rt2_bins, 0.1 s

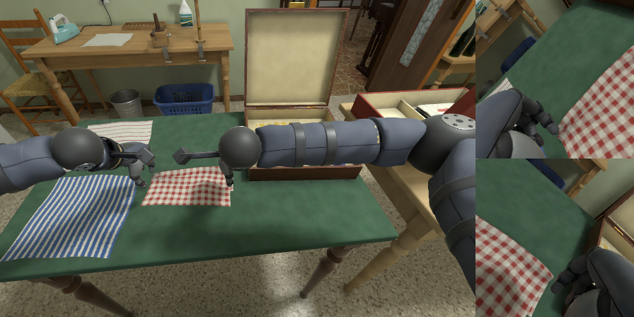R 507 41 883, 3 1 -100, 99 16 3, 21, tips 15 21 124, 15 72 125, 7 43 74, -10 41 66, -21 39 59. L 495 254 882, 2 0 -100, -100 7 -2, 21, tips 15 -21 124, 15 -72 125, 6 -43 74, -10 -41 66, -21 -39 60. Base. Head 2 45. Camera 131 3 1321, 71 2 -71, 3 -100 0

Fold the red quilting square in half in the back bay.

0 128 128 128 128 128 128 198 128 128 128 128 128 128 128 128 128 128 128 128 128 128 128 127 128 128 128 128 128 198 128 128 128 128 128 128 128 128 128 128 128 128 128 128 128 128 128 128 128 128
